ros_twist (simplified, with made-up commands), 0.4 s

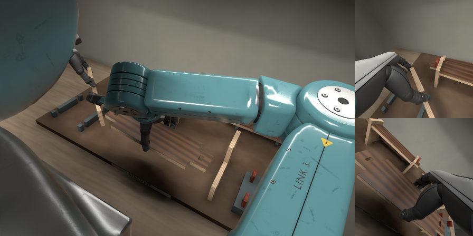R 393 -13 157, 0 -1 -100, 100 -3 0, 78, tips 18 3 125, 21 97 125, 4 96 125. L 490 303 166, 38 -34 -86, -63 -78 3, 45, tips 15 -5 125, 16 -85 125, 7 -44 63. Camera 67 -211 547, 69 32 -65, 48 -87 8

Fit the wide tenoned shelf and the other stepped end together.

right_twist: {linear: {x: 0.000, y: 0.000, z: 0.000}, angular: {x: 0.00, y: 0.00, z: 0.00}}
right_gripper: {position: 0.063}
right_thumb: {thumb_x: 0.000, thumb_y: 0.000, thumb_z: 0.000}
right_index: {index_x: 0.000, index_y: 0.000, index_z: 0.000}
right_middle: {middle_x: 0.000, middle_y: 0.000, middle_z: 0.000}
left_twist: {linear: {x: -0.007, y: -0.111, z: -0.001}, angular: {x: -0.09, y: -0.07, z: -0.91}}
left_gripper: {position: 0.030}
left_thumb: {thumb_x: 0.000, thumb_y: 0.000, thumb_z: 0.000}
left_index: {index_x: 0.000, index_y: 0.000, index_z: 0.000}
left_middle: {middle_x: 0.000, middle_y: 0.000, middle_z: 0.000}
